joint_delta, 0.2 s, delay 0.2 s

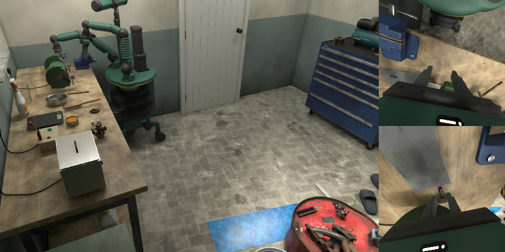R joints 2 35 17 57 12 86 -82, 569 -41 682, -2 37 -93, -100 -5 0, 30. L joints 11 -9 36 89 -1 86 25, 379 40 799, 25 0 -97, 0 100 0, 57. Torso joints 437. Base. Camera 836 2596 1621, -44 -72 -55, -86 52 0

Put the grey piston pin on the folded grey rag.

R500499501530500471495500 B500500500
